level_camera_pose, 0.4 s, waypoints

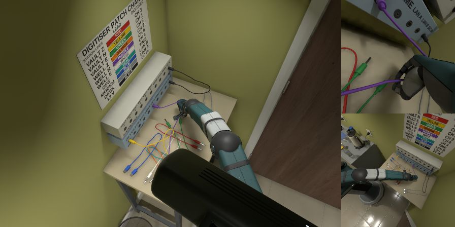R 18 1126 778, 1 100 0, -30 0 95, 0, tips 18 40 106, 19 50 107, 6 45 63. Base. Camera 2004, -3 82 57, 100 4 0
R505782444501600500470500595000t500500500i500500500m500500500 B500500500

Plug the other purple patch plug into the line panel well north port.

R506782445500600500470500595000t501508495i502492495
